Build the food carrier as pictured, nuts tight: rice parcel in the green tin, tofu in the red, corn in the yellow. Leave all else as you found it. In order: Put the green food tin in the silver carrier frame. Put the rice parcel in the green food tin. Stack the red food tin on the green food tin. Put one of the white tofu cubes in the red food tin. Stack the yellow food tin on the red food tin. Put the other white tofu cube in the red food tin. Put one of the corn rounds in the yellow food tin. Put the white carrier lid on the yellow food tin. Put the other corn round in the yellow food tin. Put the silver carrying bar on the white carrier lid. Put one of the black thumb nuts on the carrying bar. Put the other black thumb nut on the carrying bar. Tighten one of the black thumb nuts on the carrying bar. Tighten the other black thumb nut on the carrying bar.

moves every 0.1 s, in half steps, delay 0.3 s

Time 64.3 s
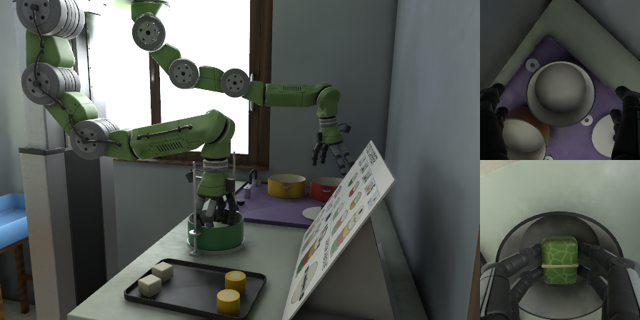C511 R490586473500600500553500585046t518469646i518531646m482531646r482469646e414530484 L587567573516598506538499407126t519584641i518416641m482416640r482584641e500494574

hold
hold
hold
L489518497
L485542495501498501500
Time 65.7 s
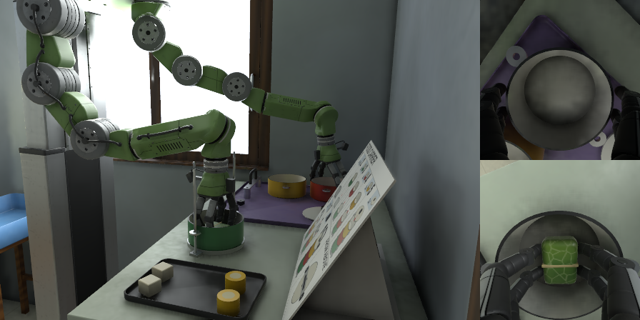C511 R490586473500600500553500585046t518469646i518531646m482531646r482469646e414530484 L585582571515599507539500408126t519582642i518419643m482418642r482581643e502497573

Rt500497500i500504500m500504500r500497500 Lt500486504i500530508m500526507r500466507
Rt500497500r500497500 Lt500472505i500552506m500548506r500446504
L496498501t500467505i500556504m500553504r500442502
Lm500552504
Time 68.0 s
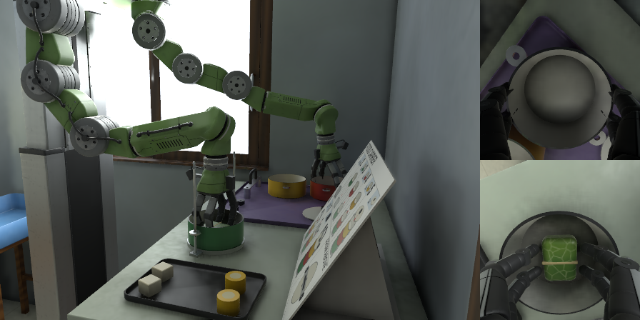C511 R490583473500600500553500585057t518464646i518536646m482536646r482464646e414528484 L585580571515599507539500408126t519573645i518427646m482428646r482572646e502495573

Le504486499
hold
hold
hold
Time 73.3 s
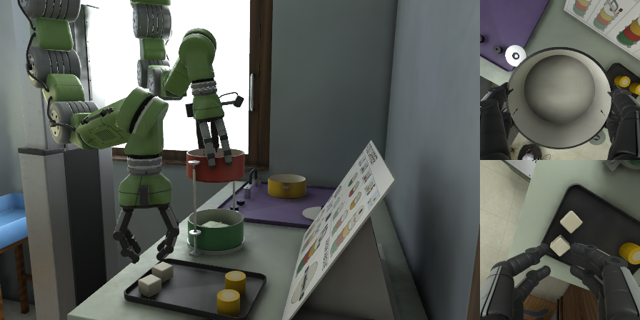C511 R462573414500600500598500518030t518477647i518523646m482523646r482477646e409519469 L489540472514599503523499403126t519573645i518426645m482428646r482571646e449496539

L498510504i502554504m502548504r502447502
L498508504i502554504m502548504r502447502
L500508503i502554504m502548504r502447502
Li502554504m502548504r502447502
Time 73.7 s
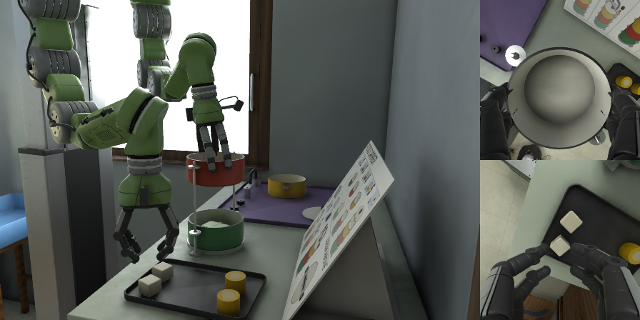C511 R462573414500600500598500518030t518477647i518523646m482523646r482477646e409519469 L489542472514599503523499403126t519573645i518426645m482428646r482571646e449498539

Li502554504m502548504r502447502
Li502554504m502548504r502447502
Li502554504m502548504r502447502
Li502554504m502548504r502447502
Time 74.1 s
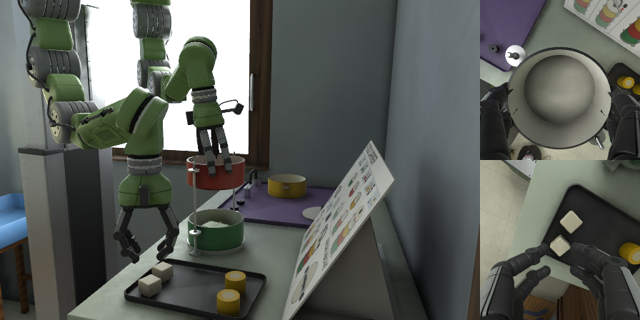C511 R462573414500600500598500518030t518477647i518523646m482523646r482477646e409519469 L489544472514599503523499403126t519573646i518426645m482428646r482571646e449499539

Li502554504m502548504r502447502
Li502554505m502548505r502447503
L499498501i502554505m502548505r502447503
Li502554504m502548504r502447502
Li502554504m502548504r502447502
Lt499463505i502554504m502547504r502448502
Li502555505m502547505r502448503
L498510504i502555505m502547505r502448503
L498528504i502555505m502548505r502448503
R499514501500504500500 L500554503i502555505m502548505r502448503
R500536500500510500500 L499576501i502555505m502548505r502448503
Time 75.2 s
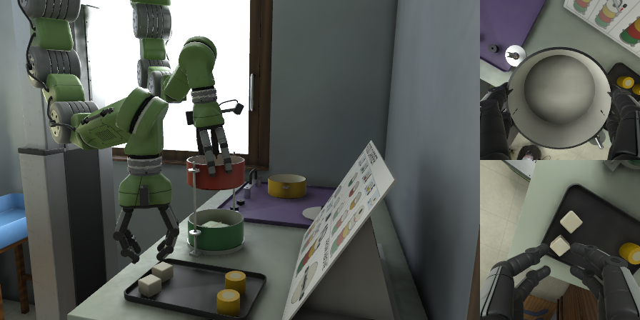C511 R462573414500600500598500518030t518477647i518523646m482523646r482477646e409519469 L489544472514599503523499403126t519573646i518426645m482428646r482571646e449499539

R499554499500510500500 L497580503i502555505m502548505r502448503
R499558499499508499500 L499568501i502555505m502547505r502448503
R497552503 L500548503i502555505m502547505r502448503
R500536503499502499500t500501500i500499500m500499500r500501500 L498534504t498467506i502550505m502543505r502453503
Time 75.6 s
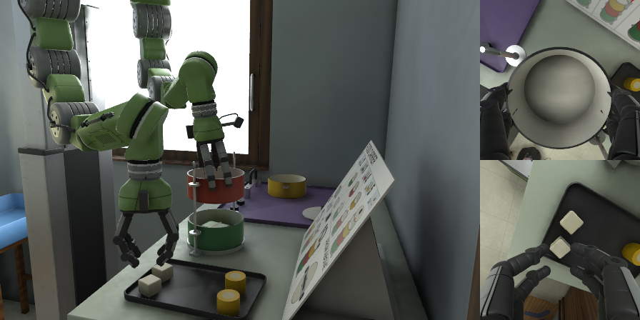C511 R462577414500600500599500515030t518477647i518523646m482523646r482477646e409520469 L489554472514599503523500403126t519573646i518426645m482428646r482571646e448503540

R500518503t500507500i500494500m500494500r500506500 L498518504t499485504i501522506m501519505r501479505
R497506503t500512500i500488500m500488500r500512500 Lt500501500i500500501m500500501r500500501
Rt500503499i500495499m500495499r500505499 Li500499500m500499500r500501500
Rt500501500i500499500m500499500r500501500 Lt500501500i500500501m500499500r500501500
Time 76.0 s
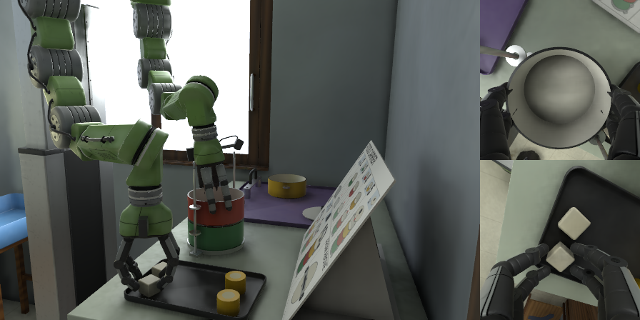C511 R462588413500600500599500511029t518477647i518523646m482523646r482478646e408522469 L489566472514599503523500403126t519573646i518426645m482427646r482571646e448507541

Rt500501500i500497500m500499500r500503500 Lt500501500i500500501m500500501r500501500
Rt500503499i500496499m500496499r500504499 Lt500503500i500499500m500498500r500502500
R500498503t500505499i500493498m500493498r500507498 Lt500508496i500494496m500493496r500508496
Lt499509494i500491493m500490493r500511493
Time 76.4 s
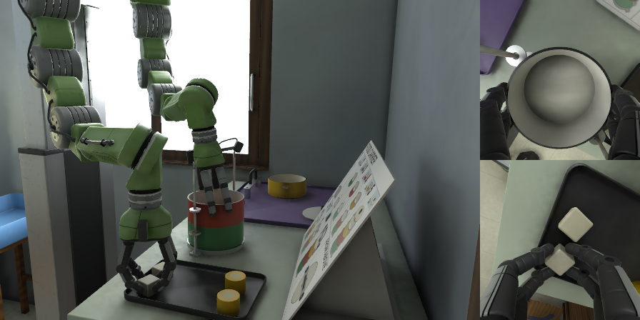C511 R462589413500600500599500511015t518484646i518516646m482515646r482485646e408522469 L489567472514599503523499403126t519576645i518422644m482424645r482574646e448508541

Rt500504499m500494498 Lt499505496i500494495m500493495r500508495
Ri500495498r500505498 Li500498499m500497498r500503498
Lt500499501i500501501m500501501
Lm500501501
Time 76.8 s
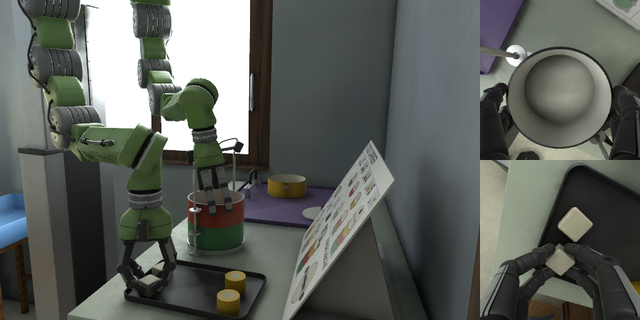C511 R462589413500600500599500511011t518487646i518513646m482513646r482487646e408522469 L489567472514599503523499403126t519583641i518417642m482418642r482581642e448508541

R500482503 L499480501
R500460503 L499452501
R500438503 L499416501
R501424504 L498388504
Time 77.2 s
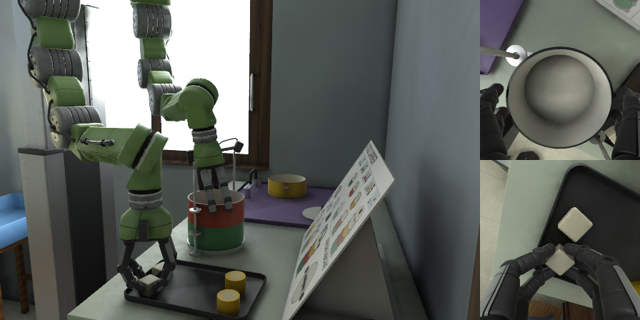C511 R462589413500600500599500511010t518487646i518513646m482513646r482487646e408522469 L489567472514599503523499403126t518584641i518415640m482416640r482584640e448508541

R510426510500490500500e506492495 L501372507e506438489
R519440518500474500500e514484495 L504372513e506458492
R539444530500448503500 L517398536501496501500
R556440543500424503500 L533432562500492503500
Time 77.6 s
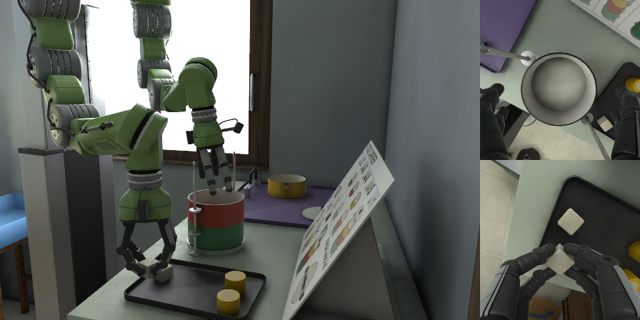C511 R462578413501600500599499511010t518487646i518513646m482513646r482487646e408520469 L489552472515599502523499403126t518584641i518415640m482416641r482584640e448503540

R569438553500412500500 L550468595501490504500
R570438558500410500500 L562488617498490504500
R559450554500426500500 L566500627498488504500
R546466547501448499500 L566506630500488503500
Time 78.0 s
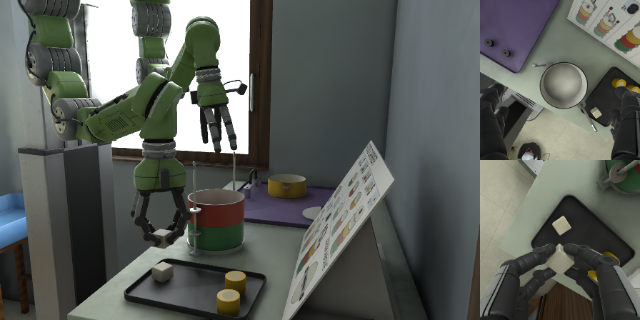C511 R470566419500600500590500543010t518487646i518513646m482512646r482487646e412516469 L493531478514599502526498403126t518584641i518415640m482416641r482584640e450495542

R546480555501472499500 L565516625501488504500
R558486574 L564530624501488504500
R570492599 L564542621501488504500
R577496612 L564550618500488503500
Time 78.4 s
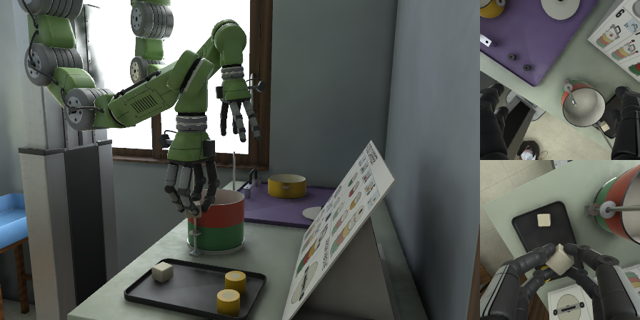C511 R482556429500600500556500583010t518487646i518513646m482512646r482487646e419511470 L506530502511599501533497406126t518584641i518415640m482416641r482584640e451496555

R567496616 L562556617500488503500
R550498609500500497500 L562556617498488504500
R508500591497500491500 L560556614498488504500
R466502570492500486500 L560554614500488503500
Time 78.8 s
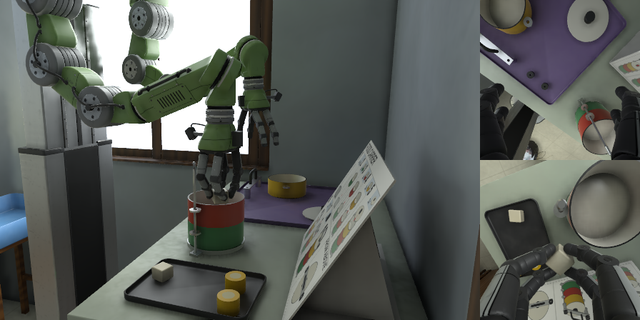C511 R496554448500600499552500585010t518487646i518513646m482512646r482487646e426510474 L519538527507600501541498409126t518584641i518415640m482416641r482584640e452500565

R449518542492500486500 L555554612501488501500
R462540521496500490500 L555552612501490501500
R481562506 L558554610500490503500
R496572501 L563556608500488503500
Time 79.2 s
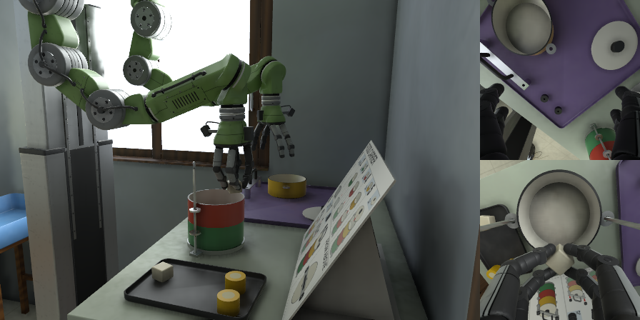C511 R500554467505600496552501585010t518487646i518513646m482512646r482487646e423513482 L532550551503600500548499412126t518584641i518415640m482416641r482584640e457505571

R500564500 L556548593501490501500
R500544500 L540534572500492500500
R496522501 L520516542
L504504516
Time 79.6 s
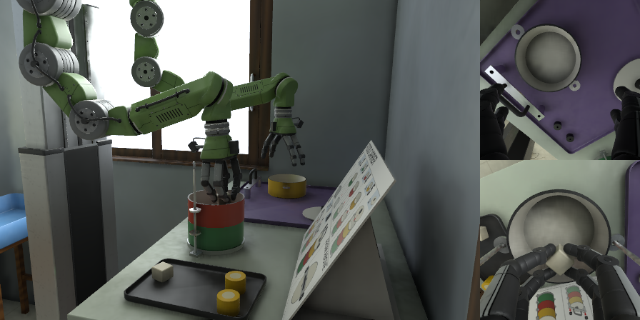C511 R495565470509599494552500585010t518487646i518513646m482512646r482487646e415519484 L544562574500600500555500417126t518584641i518416640m482416641r482584640e467506577

hold
hold
hold
hold
